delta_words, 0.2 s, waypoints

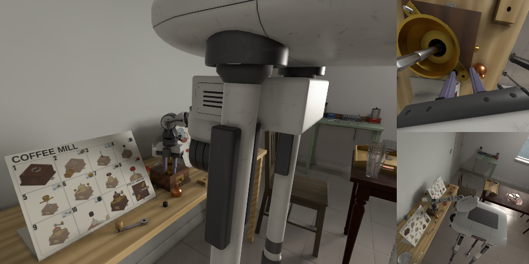R -115 397 872, -1 100 0, 96 1 -27, 31. Base. Camera 490, 1 24 97, 100 -3 0

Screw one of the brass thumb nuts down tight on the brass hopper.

R ccw 27
